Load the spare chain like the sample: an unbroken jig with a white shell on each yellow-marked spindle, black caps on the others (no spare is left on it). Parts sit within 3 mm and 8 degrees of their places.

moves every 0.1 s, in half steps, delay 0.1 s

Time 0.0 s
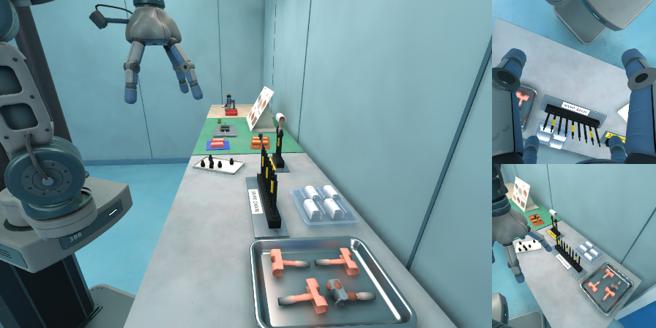C524 R451515387500600500533500594160t500407658i593500658m500593658r407500658e399482348

hold
B500500504
B500500516
B500500532
R500500502 B500500547
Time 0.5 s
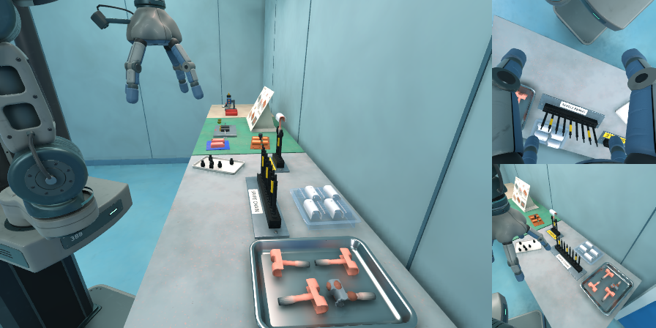C524 R451515389500600500531500595160t500407658i593500658m500593658r407500658e400482349

B500500558
R500500502 B500500566
B500500569
B500500570
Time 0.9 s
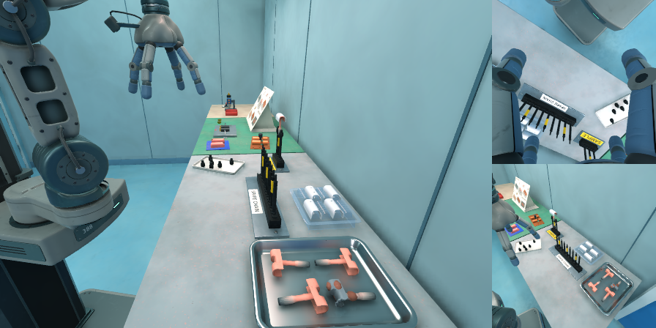C524 R447515407500600500513500599160t500407658i593500658m500593658r407500658e404482357

B500500567
B500500560
B500500549
B500500536
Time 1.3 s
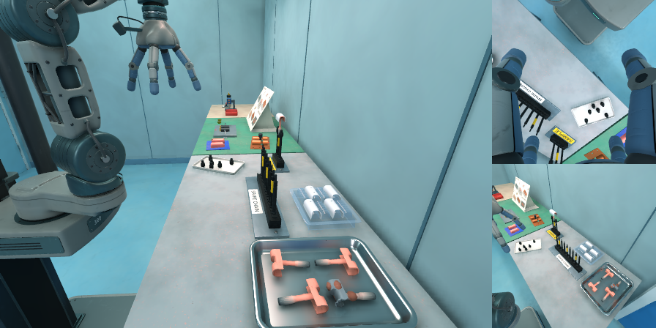C524 R440515424500600500493500600160t500407658i593500658m500593658r407500658e408482367

B500500522
R500500498 B502500508
B512500500
R502500498 B527500498
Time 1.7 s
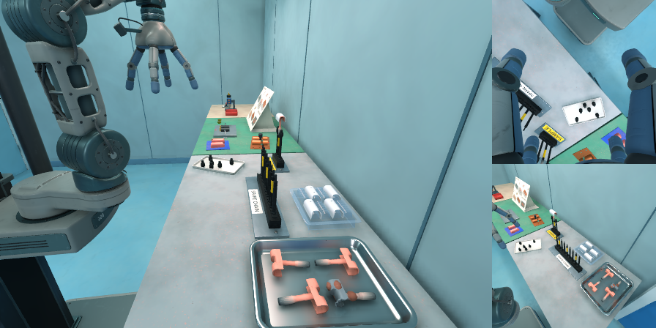C524 R438515429500600500487500599160t500407658i593500658m500593658r407500658e409482371

B537500499
B536500499
B524500500
hold
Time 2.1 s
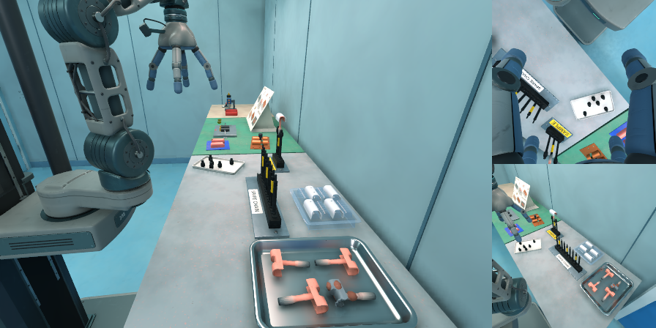C524 R453515431500600500488500599160t500407658i593500658m500593658r407500658e422482373

hold
hold
hold
hold
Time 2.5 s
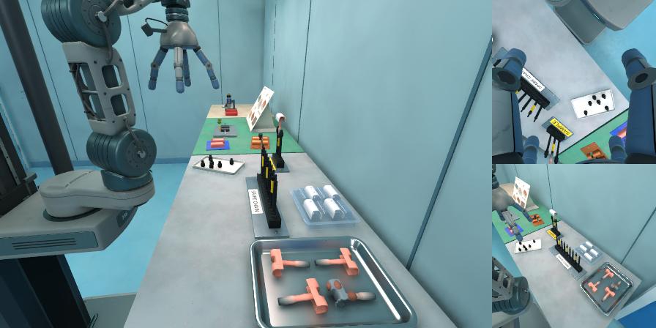C524 R453515431500600500488500599160t500407658i593500658m500593658r407500658e424482373

hold
hold
hold
R504514513t500509500i491500500m500491500r509500500
R508528528500502500500t500512500i488500500m500488500r512500500
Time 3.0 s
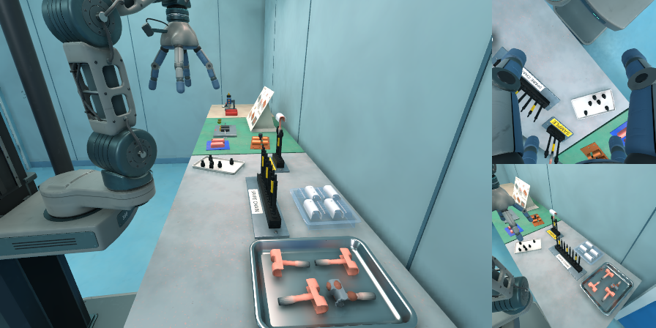C524 R453515431500600500488500599160t500407658i593500658m500593658r407500658e424482373

R513540543500504500500t500511500i489500500m500489500r511500500
R515546547500506500500t500511499i490500499m500490499r510500499
R515550547500508500500t500511500i489500500m500489500r511500500
R514550549502508500500t500511500i489500500m500489500r511500500
